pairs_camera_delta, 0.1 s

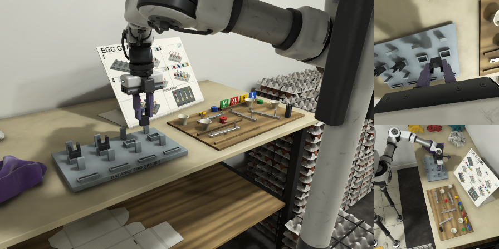R -127 -31 880, 0 92 39, 82 -22 53, 28. Base. Camera 423, 1 -92 -39

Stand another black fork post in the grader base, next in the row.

position x=-29 y=+16 z=-20 rotation rx=+0.0 ry=-0.5 rz=-0.2 grip=-8
